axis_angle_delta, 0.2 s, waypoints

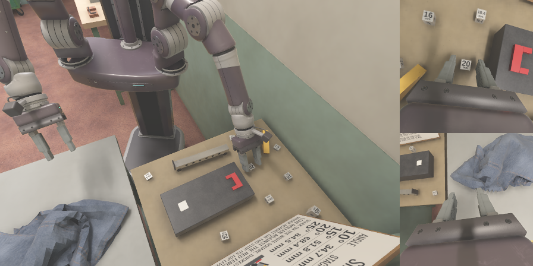R 482 -53 205, 55 38 -74, 56 -83 -1, 46. L 388 514 32, 49 31 -82, 54 -84 0, 46. Base. Camera 749 323 701, -59 -1 -81, -6 100 4

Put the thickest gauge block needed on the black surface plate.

right position: 0.0 0.0 0.0
left position: 0.2 0.1 -0.7; rotation: 0.82 -0.50 0.29 0.2
base: 0.0 0.0 0.0
